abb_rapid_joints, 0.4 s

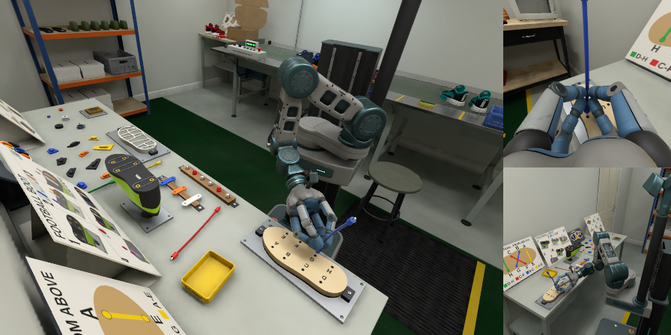R joints -73 121 55 132 -71 6 36, 495 216 90, 60 73 -31, 41 -62 -67, 10, tips 0 -14 157, 15 0 157, 0 15 157, -15 0 157. Torso joints 578. Base. Camera 982 288 609, -70 -43 -57, -56 82 7
MoveAbsJ [-72.8,120.6,54.7,131.6,-71.4,5.9,35.8], vmax, fine, tool0;
g_MoveTo 10.0;
Set_thumb [0.0,-14.5,157.3];
Set_index [15.0,0.0,157.3];
Set_middle [0.0,14.5,156.9];
Set_ring [-14.5,0.0,157.0];
Set_torso [577.7];
Set_base [0.0,0.0,0.0];

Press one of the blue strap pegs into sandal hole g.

MoveAbsJ [-72.4,120.7,55.8,130.9,-71.3,6.3,35.2], vmax, fine, tool0;
g_MoveTo 0.0;
Set_thumb [0.0,-6.9,153.5];
Set_index [2.5,0.0,150.6];
Set_middle [0.0,3.9,151.4];
Set_ring [-3.8,0.0,151.5];
